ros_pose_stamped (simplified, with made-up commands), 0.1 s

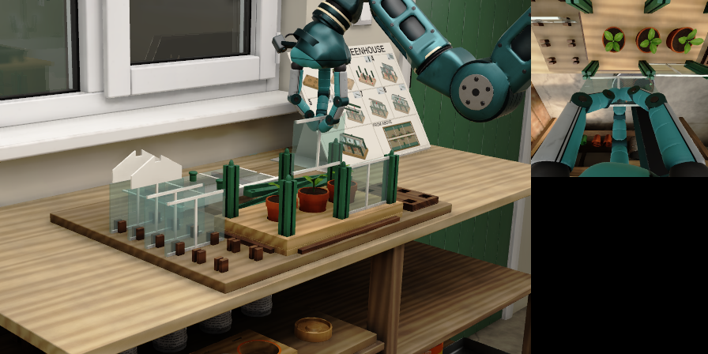R 505 -207 1120, -1 0 -100, -94 -33 1, 0, tips 0 -6 151, 6 3 151, -9 5 152. Base. Camera 534 1150 1380, 4 -97 -25, -100 -5 3
pose: {position: {x: 0.5046, y: -0.2071, z: 1.1204}, orientation: {x: 0.815, y: -0.580, z: -0.004, w: 0.002}}
gripper: {position: 0.0000}
thumb: {thumb_x: 0.0000, thumb_y: -0.0063, thumb_z: 0.1512}
index: {index_x: 0.0056, index_y: 0.0033, index_z: 0.1514}
middle: {middle_x: -0.0092, middle_y: 0.0053, middle_z: 0.1518}
base: {forward: 0.0000, left: 0.0000, turn_left: 0.000}

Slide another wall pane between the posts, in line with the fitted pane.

pose: {position: {x: 0.5051, y: -0.2077, z: 1.1173}, orientation: {x: 0.815, y: -0.580, z: -0.018, w: 0.006}}
gripper: {position: 0.0180}
thumb: {thumb_x: 0.0000, thumb_y: 0.0124, thumb_z: 0.1395}
index: {index_x: -0.0190, index_y: -0.0105, index_z: 0.1324}
middle: {middle_x: 0.0159, middle_y: -0.0092, middle_z: 0.1325}
base: {forward: 0.0002, left: 0.0000, turn_left: 0.000}
